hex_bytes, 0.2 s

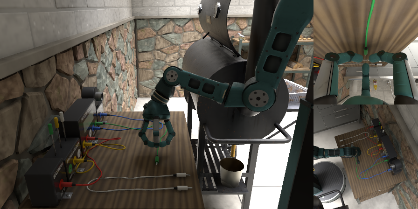R -7 433 698, 0 86 -50, 86 -26 -45, 18, tips 0 -17 136, 15 9 136, -15 9 137. Base. Camera 1354, -1 37 93, 100 2 0

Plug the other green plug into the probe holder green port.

8417E28EA7A67497FCE19800800800800800800800800800800800800
